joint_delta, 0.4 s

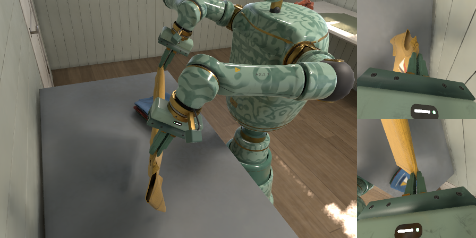R joints 113 10 -88 98 127 -124 57, 468 -7 1191, 40 -13 -91, 86 -28 42, 5. L joints -52 128 59 70 135 -80 -72, 610 403 1190, 40 -13 -91, 86 -28 42, 3. Torso joints 376. Base. Camera 739 862 1641, -29 -74 -60, -94 33 5

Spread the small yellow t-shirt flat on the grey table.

R471492526447461496416502 L511491490504487507528497 B500500500
